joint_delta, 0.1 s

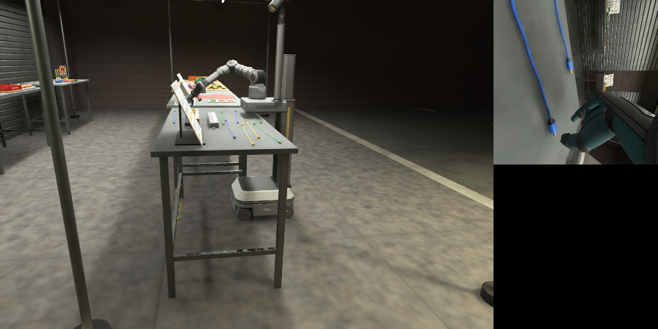R joints -125 -72 -119 96 -132 63 53, 576 -195 868, -7 -64 -77, 100 -10 0, 14, tips 12 21 104, 13 58 106, 5 36 62. Torso joints 576. Base. Camera 526 2427 1203, -15 -94 -31, -99 16 2

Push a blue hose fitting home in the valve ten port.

R498492489496491487508499t500500500i500500500m500500499 B500500500
